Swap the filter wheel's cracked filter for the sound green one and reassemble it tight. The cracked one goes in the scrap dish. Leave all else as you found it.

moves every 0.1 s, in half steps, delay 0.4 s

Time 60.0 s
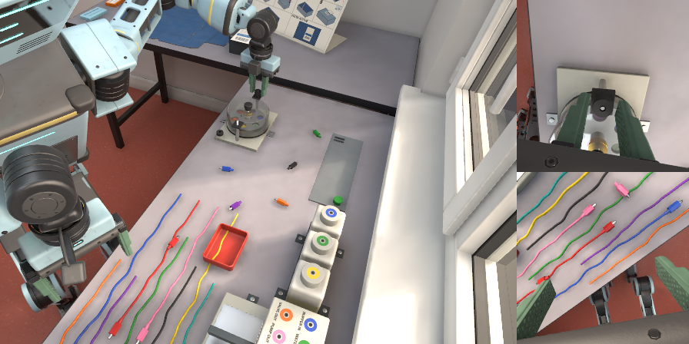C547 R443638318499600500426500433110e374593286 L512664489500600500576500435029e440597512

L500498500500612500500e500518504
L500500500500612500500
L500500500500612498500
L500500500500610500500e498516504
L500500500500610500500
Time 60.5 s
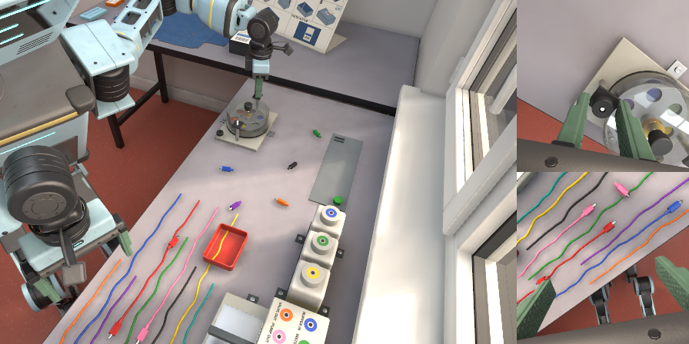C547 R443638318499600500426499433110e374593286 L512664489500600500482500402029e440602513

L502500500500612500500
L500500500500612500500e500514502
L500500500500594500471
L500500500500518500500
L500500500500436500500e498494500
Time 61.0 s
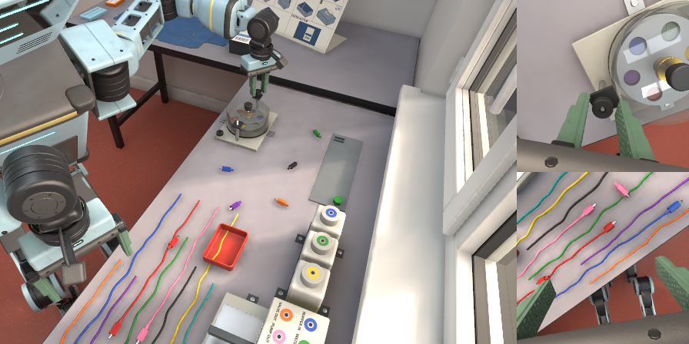C547 R443638318499600500426499433110e374593286 L512664489500600500405500467029e440605514

L500498500500398500500
L500498500500390500500e500490498
L500498500502390500500
L500498500502390500500
L500498500500388500500e500488498
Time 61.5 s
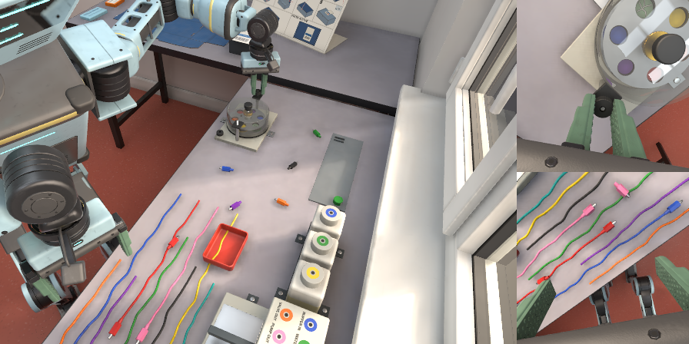C547 R443638318499600500426499433110e374593286 L512664489500600500407499463018e440605514

L500496500500388500500
L500496500500392500500
L500496500500390500500e500486496
L500496500500390500500
L500496500500390500500
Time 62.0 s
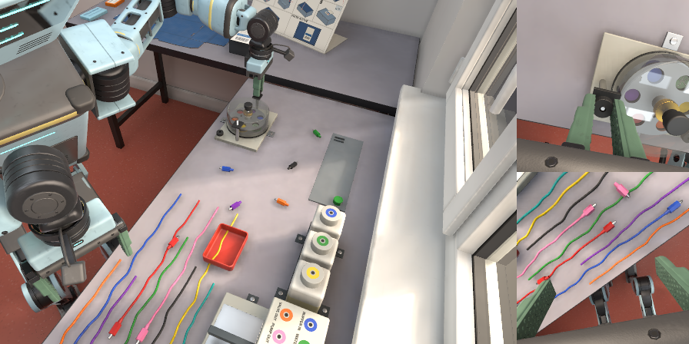C547 R443638318499600500426499433110e374593286 L512664489500600500485500401018e440601513

L500496500500390500500e502484496
L500494500500392500500
L500494500500390500500
L500494500500390500500e502478492
L500494500500390500500
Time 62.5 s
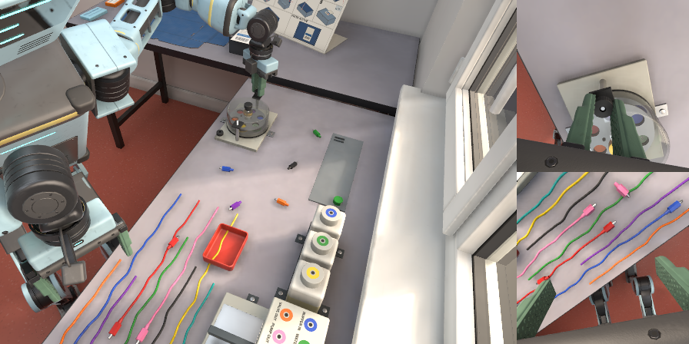C547 R443638318499600500426499433110e374593286 L512664489500600500577500437018e440597512

L500494500500390500500
L500494500500388500500e502478492
L500500500500398500500
L500500500500438500500
L500500500500478500500
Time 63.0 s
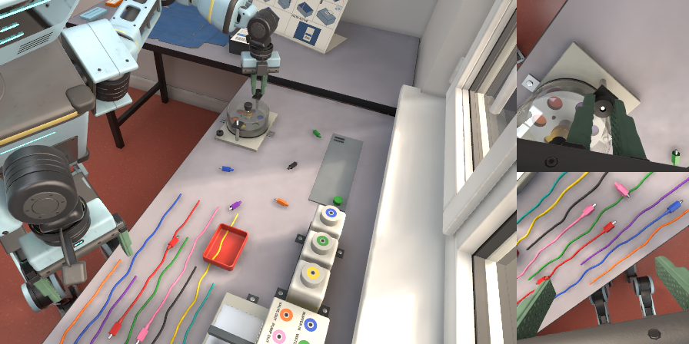C547 R443638318499600500426499433110e374593286 L512663489500600500594500535018e440590510

hold
hold
L500488500500504500500
L500476500500512500500
L500464500500534500500
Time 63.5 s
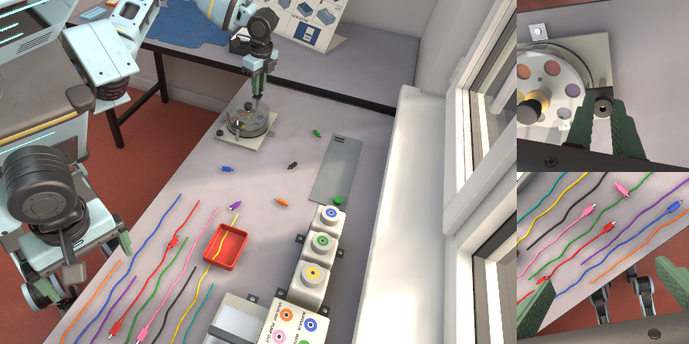C547 R443639318499600500426499433110e374593286 L512663489500600500566500575018e441587509

L494462502500560500500e486510507
L475480511500578500500e469516514
L451508521500588500500e451522519
L441540525500590500500e443528519
L445564523500590500500e453532517
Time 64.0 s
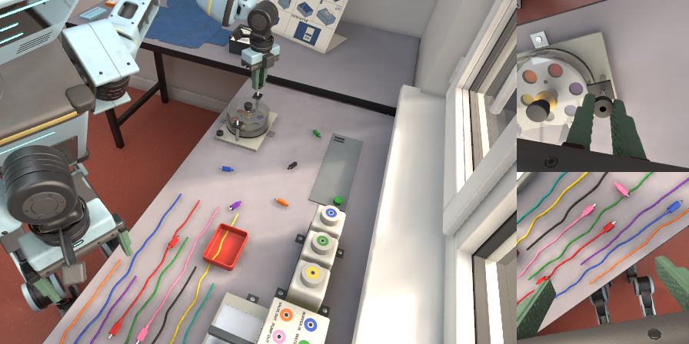C547 R443639317499600500426499433110e374593286 L512656489500600500583500556018e439588509

L465578514500590500500e475540515
L486582505500584500500
L498568500502560500500
L500548498502534500500
L500532500500516500500
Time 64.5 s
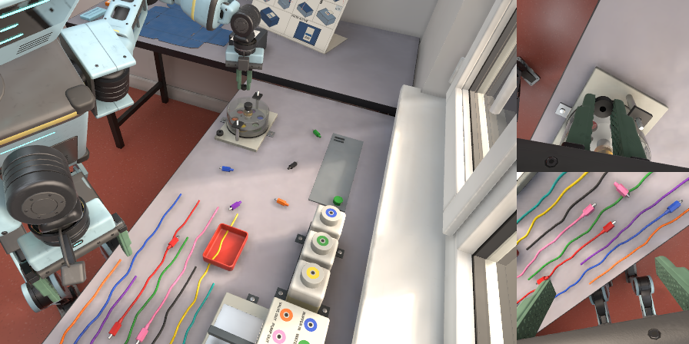C547 R443638318499600500426500433110e374593286 L499668494500600499597499475018e427596514

L500520500
L502510500
hold
L500504500
hold
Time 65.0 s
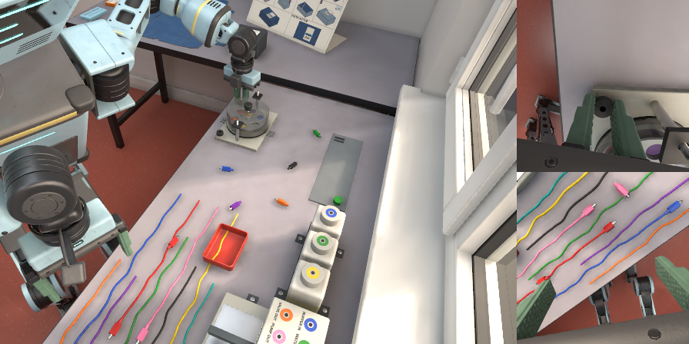C547 R443638318499600500426500433110e374593286 L499680494500600500584500446018e429600515

L500504500500498500511
hold
L500498500
L500484500
L500472500500502500508e492498500
L500456500500508500500e488496501
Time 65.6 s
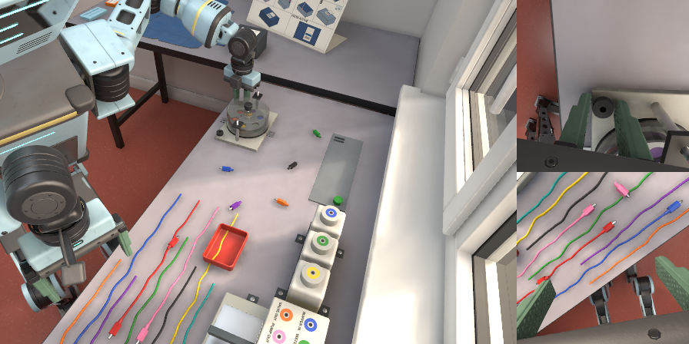C547 R443639318499600500426499433110e374593286 L499681494500600500585500447029e429600515

L500440498500520500500
L502424494500548500500
L505420482500578500500e496492498
L511440451500594500500e518504499
L520468423500600500500e542512498
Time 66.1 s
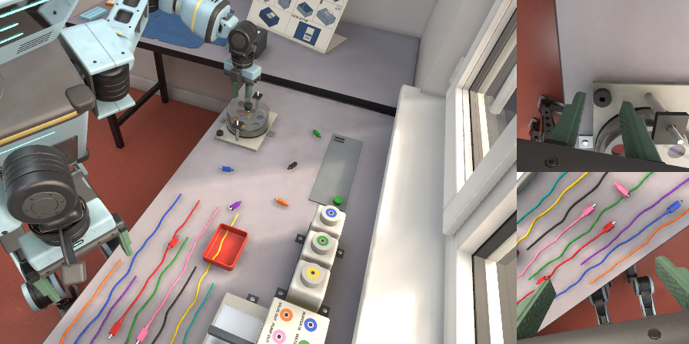C547 R443638318499600500426499433110e374593286 L499671494500600500581500441037e427598515

L523486411500604500500e560516495
L521494417500598500500e558516495
L515500437500580500500e548514493
L510502461500554500500e530512496
L505502480500530500500
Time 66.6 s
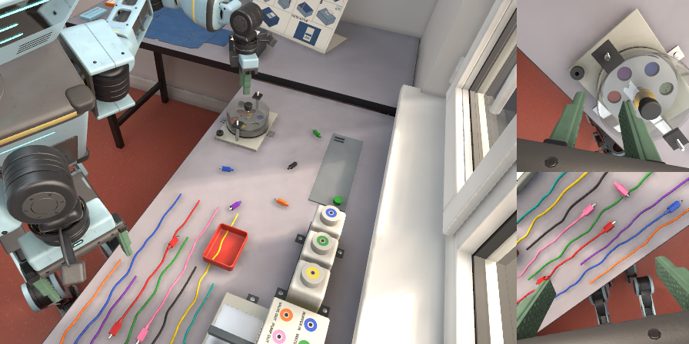C547 R443639318499600500426499433110e374593286 L503658479500600500508500400037e434599514

hold
hold
hold
hold
L498512502
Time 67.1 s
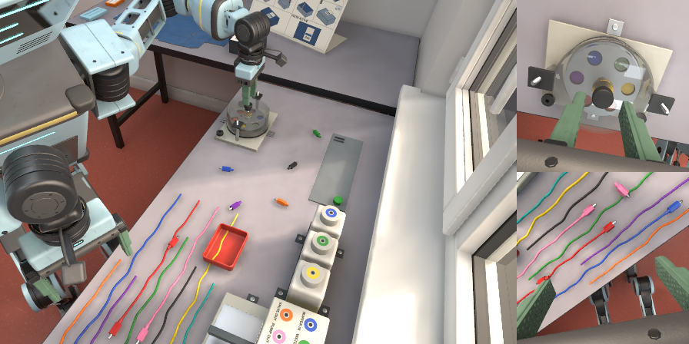C547 R443638318499600500426499433110e374593286 L505658469500600500463500407037e441602513

L496522502
L498526500
L500524500
L500518500
L500512500
L500508500
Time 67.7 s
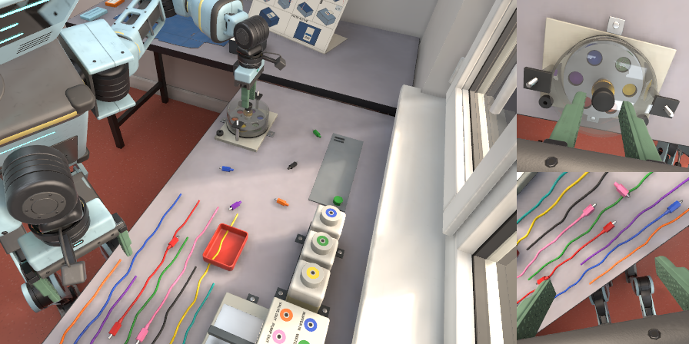C547 R443638318499600500426500433110e374593286 L504662470500600500464500407037e441602513

L500504500
hold
L500500500500500500462
hold
hold
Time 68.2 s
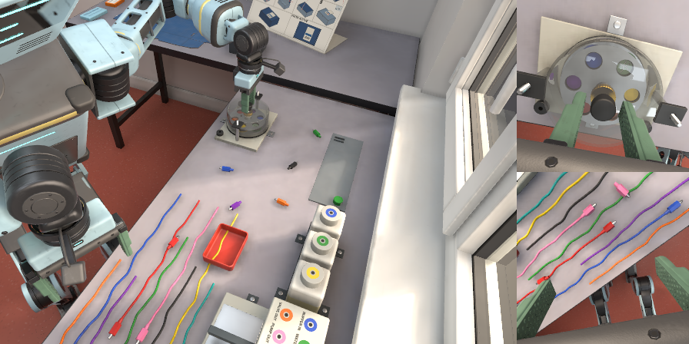C547 R443638318499600500426499433110e374593286 L504665470500600500464500407037e441602513

hold
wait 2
L500488500
L500474500
L500464500
L500460500
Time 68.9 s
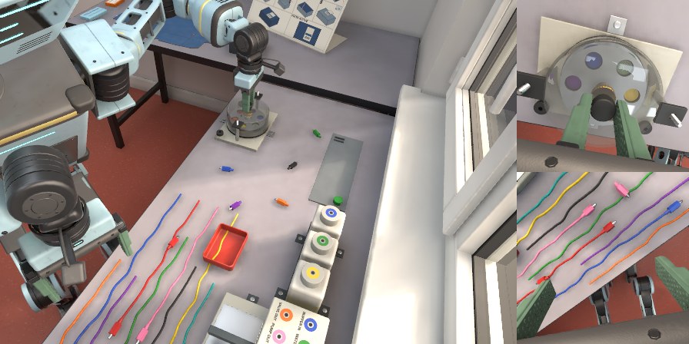C547 R443638318499600500426499433110e374593286 L504665470500600500464500407025e441602513

L500450500e498500500
L500438500
L500422498
L501414490
L508442456
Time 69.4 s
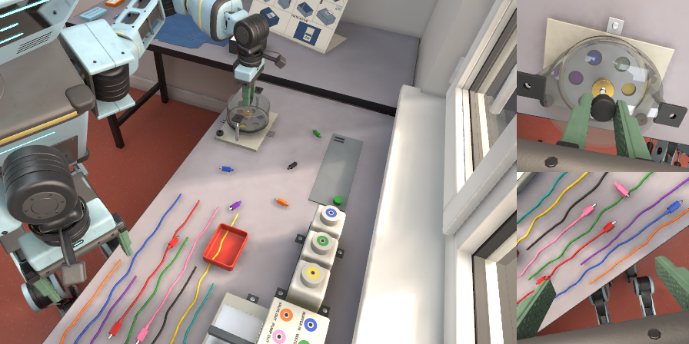C547 R443638318499600500426499433110e374593286 L504657470500600500464500407025e441601513

L516478419e567502478
L521502401
L520510399
L519514401
L519518403
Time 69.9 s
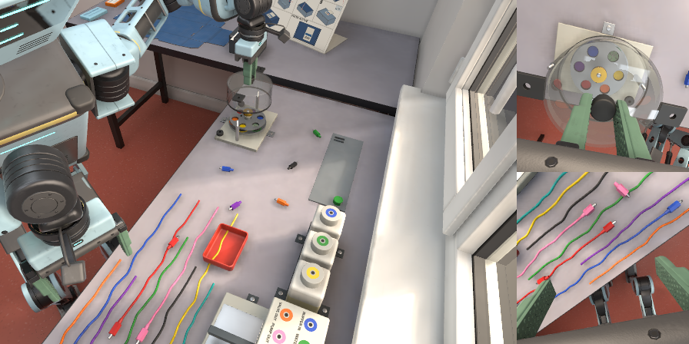C547 R443638318499600500426499433110e374593286 L505639463500600501464501407025e449598510

L521522401
L521526403
L519532405
L517540415
L511562445
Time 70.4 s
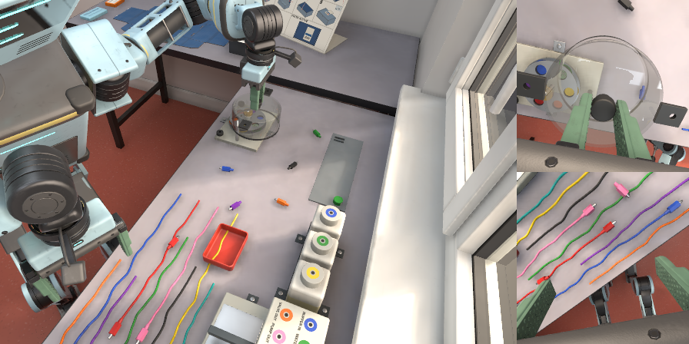C547 R443638318499600500426499433110e374593286 L511643436500600501464501407025e472605498

L505582476
L500576496
L500560502
L500538502
L498522500
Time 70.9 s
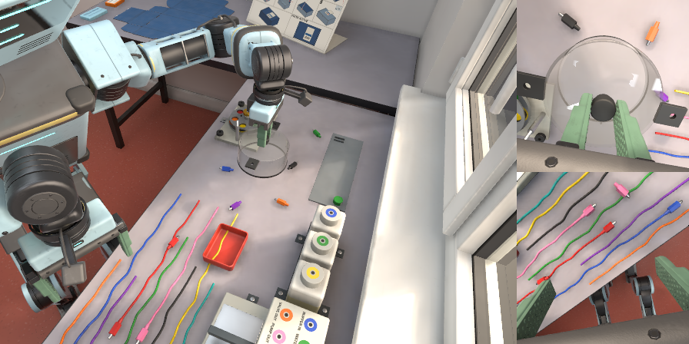C547 R443639317499600500426499433110e374593286 L515656415500600500464500407025e486617485

L500510500
hold
hold
hold
L500502502500500500513
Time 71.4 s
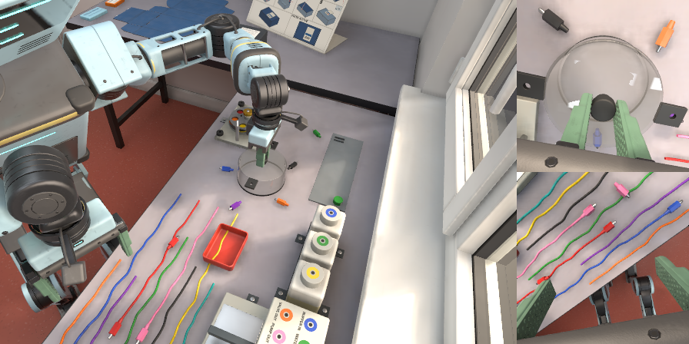C547 R443638318499600500426500433110e374593286 L515668415500600500464500407025e485617486

L500498502
L500486500
L500474502500502500500
L497468516500510500500
L494466534500524500500e475472527
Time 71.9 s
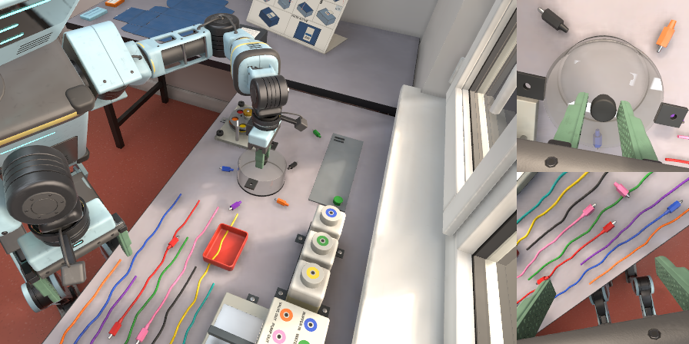C547 R443639318499600500426499433110e374593286 L515669415500600500464500407038e485616486

L491472551500554500500
L489482557500580500500
L487490559500592500500
L487492559500594500500e448464537
L489492561500596500500e450474533
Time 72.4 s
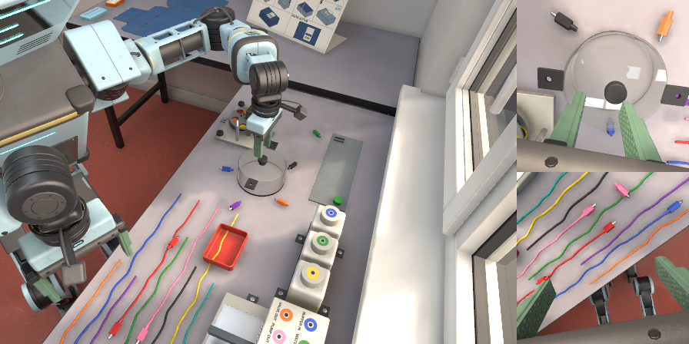C547 R443638318499600500426500433110e374593286 L514661422500600500444500417038e480611491

L489494559500596500500e450478531
L489496559502596500500e449480529
L487496559502596500500e449484527
L487498559500596500500e451492525
L489500561500596500500e451496525
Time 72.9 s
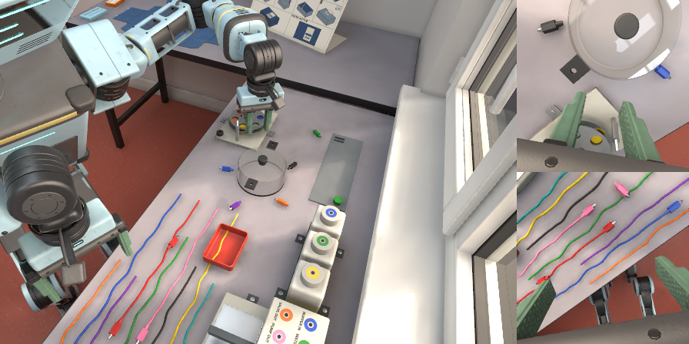C547 R443638318499600500426500433110e374593286 L511658438500600499400500491038e466601501

L489500561502596500500e453500523
L489502559502596500500
L487504559500596500500
L489510559500596500500
L489514557500596500500e459514516
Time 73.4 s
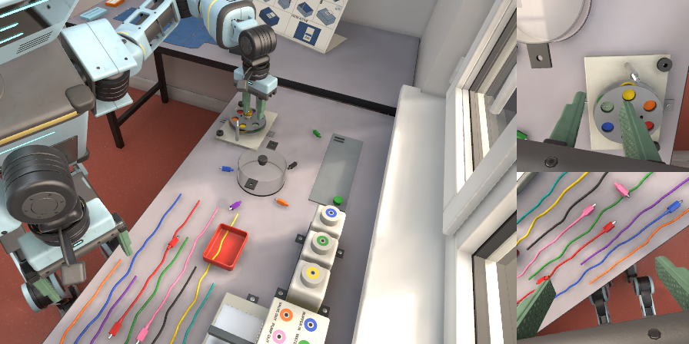C547 R443638318499600500426500433110e374593286 L507658455500600500431500573038e452599508

L492522538500582500500e475518511
L497530518500566500500e490516507
L500524506502542500500
L500510500
hold
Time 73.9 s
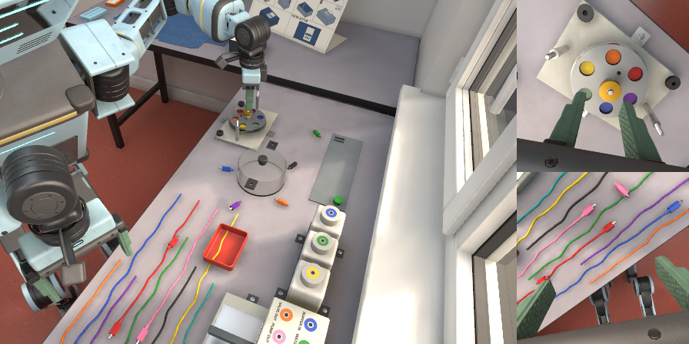C547 R443639318499600500426500433110e374593286 L505661469500600500510501599038e441601513

hold
L500512500500510500500
L500522498500518500500
L500524498500522500500
L500522498500522500500
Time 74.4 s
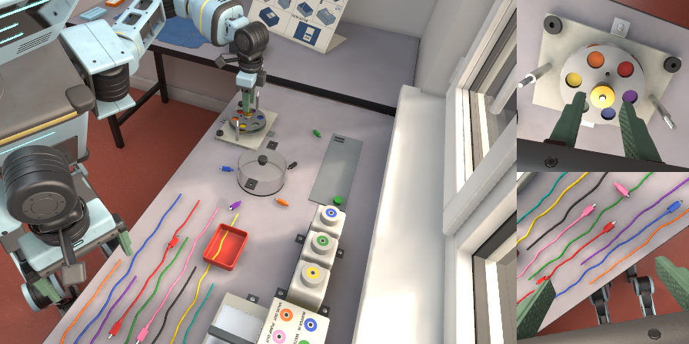C547 R443638318499600500426500433110e374593286 L504664470500600500529500596038e441602513

L500518500
L500512500500504498500
L500508500
L500504500
hold
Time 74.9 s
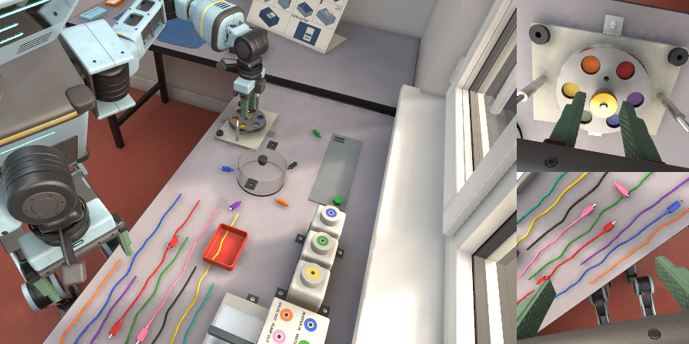C547 R443638318499600500426499433110e374593286 L504670469500600500544500590038e442603513

hold
L500500500498500500462
hold
hold
hold
hold
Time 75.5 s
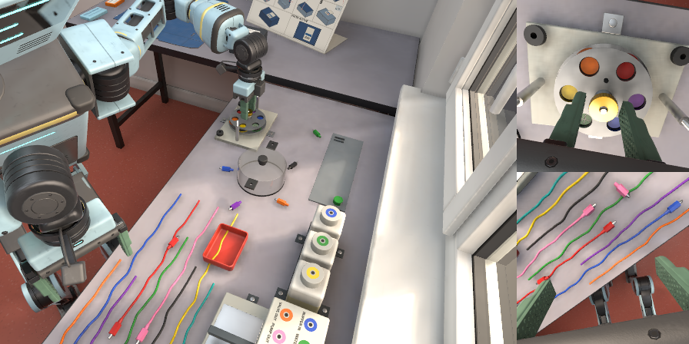C547 R443638318499600500426499433110e374593286 L504671469500600500545500589038e442603513

hold
L498500500500450500500e502500498
L498500500500400502500
L498500500500382502500e502490498
L498500500500382500500
L498500498500382500500e500490498
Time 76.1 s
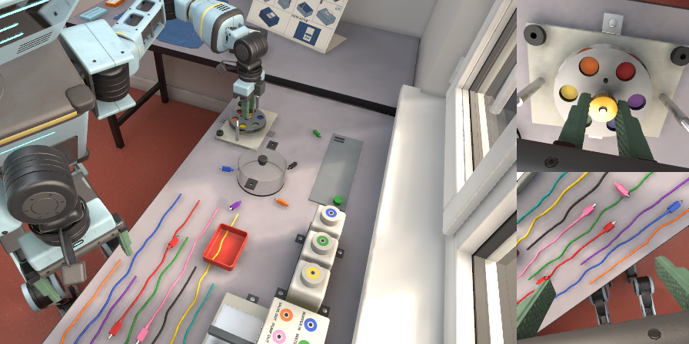C547 R443639318499600500426499433110e374593286 L504671470500600500532500595028e442603513

L498500498500382500500
L498500498500382502500
L500500498498380500500e502490496
L500500498498382500500
L500500498498382500500e502488496
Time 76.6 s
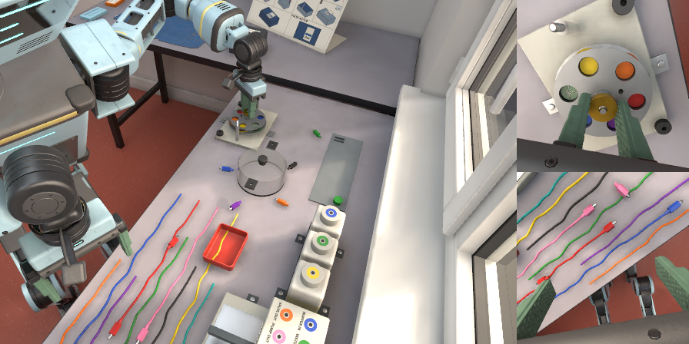C547 R443639318499600500426499433110e374593286 L504671470500600500429500570028e442600512

L500500498500382500500
L500500498500384500500e502488496
L500500498498382500500
L500500498498380500500
L500500500500380500500e502484494
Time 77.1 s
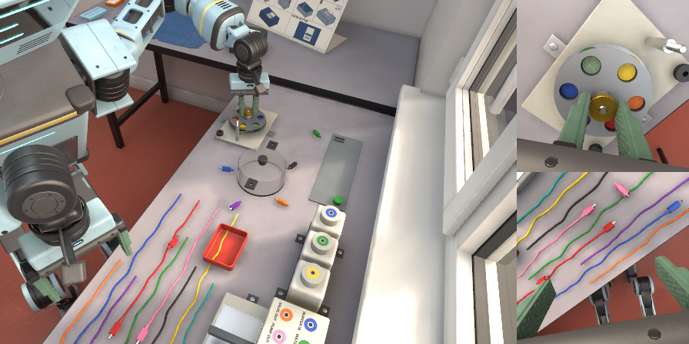C547 R443638318499600500426499433110e374593286 L504671470500600500406500467028e443596511

L500500500500382500500
L500500500498382500500
L500500500498382500500e502482494
L500500500500382500500
L500500500500382500500e502482492
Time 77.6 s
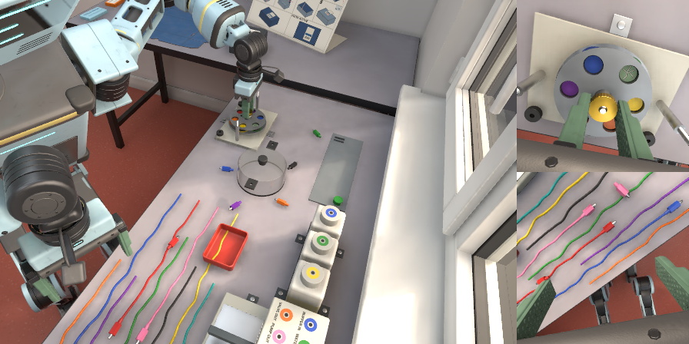C547 R443639318499600500426499433110e374593286 L504671470500600500488500401028e443592509

L500500500500382500500
L500500500500382500500
L500498500500382500500e501478490
L500498500500382500500
L500498500500382500500
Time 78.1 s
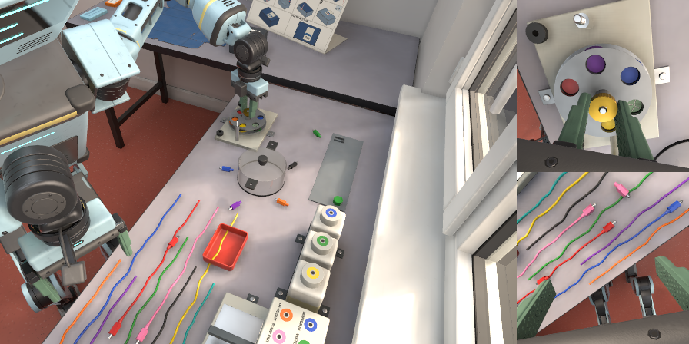C547 R443639318499600500426499433110e374593286 L504671469500600500584500446028e444586507

L500498500500390500500
L500498500500432498500e500486492
L500498500500476498500
hold
L500500500500500500500
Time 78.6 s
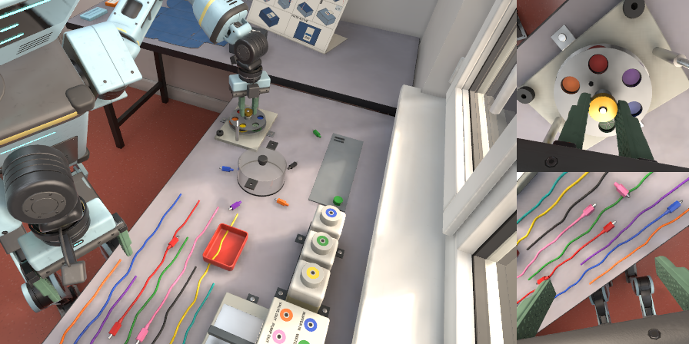C547 R443638318499600500426499433110e374593286 L504671469500600500587500550028e446579502

hold
L500500500500508500510
L500500500500550500500
L498500500500594500500
L500500500500614500500e493528518
L500500500500616500500
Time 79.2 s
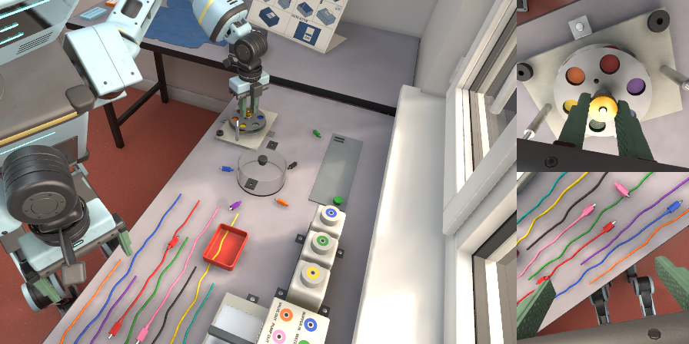C547 R443638318499600500426499433110e374593286 L504671469500600500582500557032e446579502

L500500500500616500500
L500500500500618500500e495526514
L500500500500618500500
L500500500500616500500
L500500500502616500500e497522510
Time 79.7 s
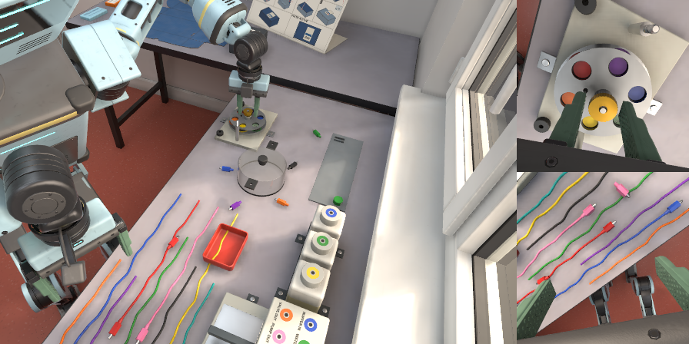C547 R443638318499600500426500433110e374593286 L504671470500600500592500462038e444585506

L500500500502616500500
L500500500500618500500
L500500500500616500500e496518508
L500500500500618500500
L500500500500618500500
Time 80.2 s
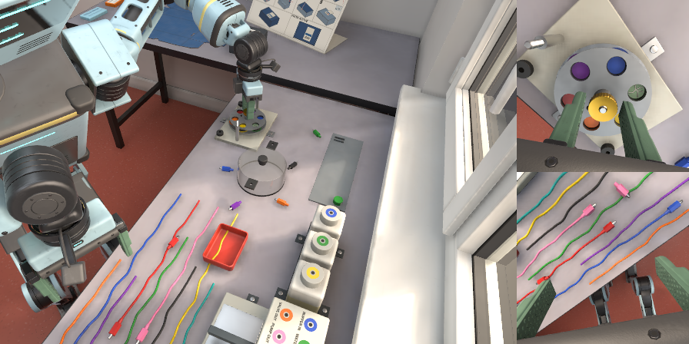C547 R443639318499600500426499433110e374593286 L504671470500600500507500400038e443591509

L500500500500616500500e498518506
L500500500500616500500
L500500500500616500500e498518506
L500500500500616500500
L500500500500618500500
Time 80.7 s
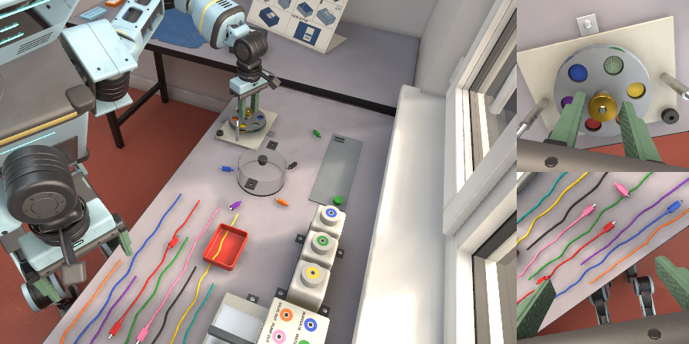C547 R443638318499600500426500433110e374593286 L504671469500600500414500449038e443596511

L500500500500616500500e500516504
L500500500500616498500
L500500500500616498500
L500500500500618500500e500514504
L500500500500618500500
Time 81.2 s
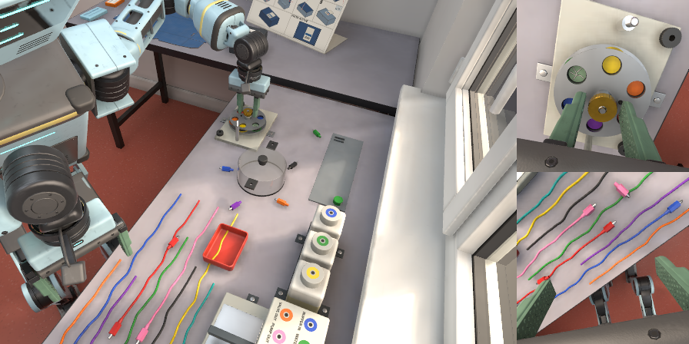C547 R443638318499600500426500433110e374593286 L504671470499600500416500554038e442600512

L500502500500616500500e500512502
L500500500502600500462
L500500500500520500500
L500500500500432500500e500496500
L500500500500390500500
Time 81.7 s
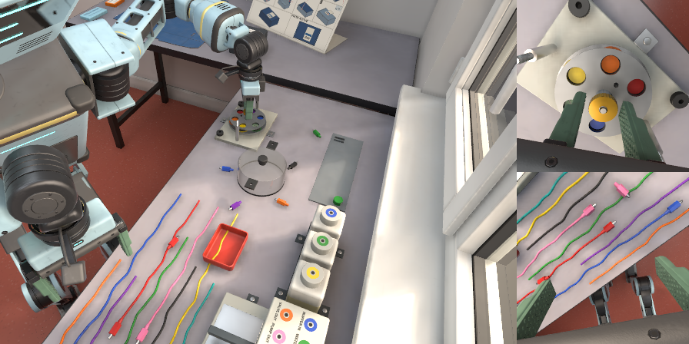C547 R443639318499600500426499433110e374593286 L504671470500600500510500600038e442603513

L500500500500382500500e500490498
L500500500500382500500
L500500500500382500500e500490498
L500500500500384500500
L500500498500384500500
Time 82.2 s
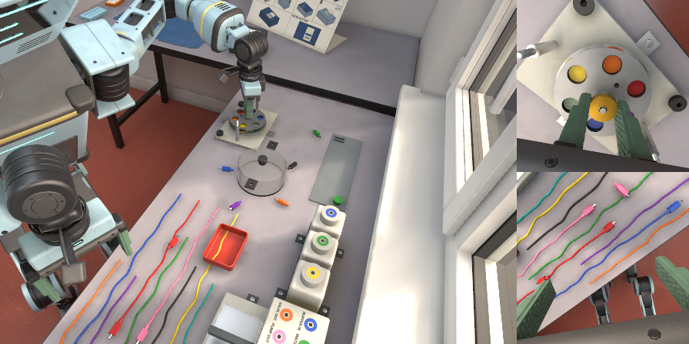C547 R443638318499600500426500433110e374593286 L504671470500600500462500592027e442601513

L500500498500384500500e502488496
L500500498500382500500
L500500500500384500500e500488496
L500500500500382500500
L500500500500382500500e500486496
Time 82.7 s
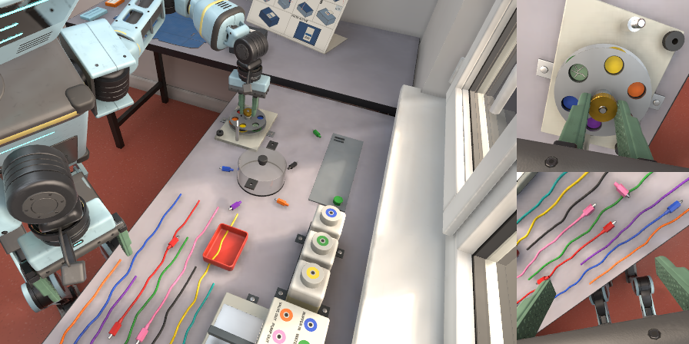C547 R443639318499600500426499433110e374593286 L504671470500600500400500507027e443598512

L500500500500384500500
L500500500500384500500e500484496
L500500500500382500500
L500500500500382500500
L500500500500384500500e502484494
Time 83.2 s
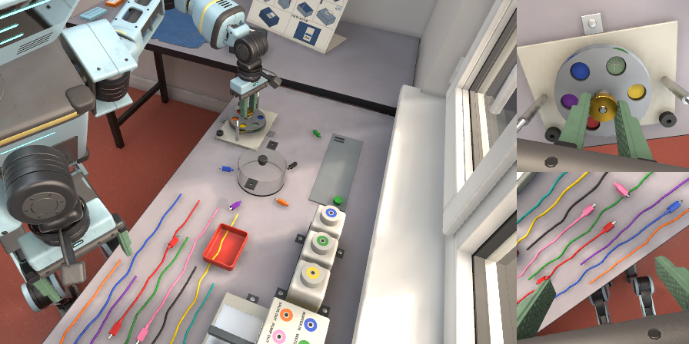C547 R443638318499600500426499433110e374593286 L504671470500600500449500414027e443594510

L500500500500384500500
L500500500500384500500
L500500500500382500500e501480490
L500500500500382500500
L500500500500384500500
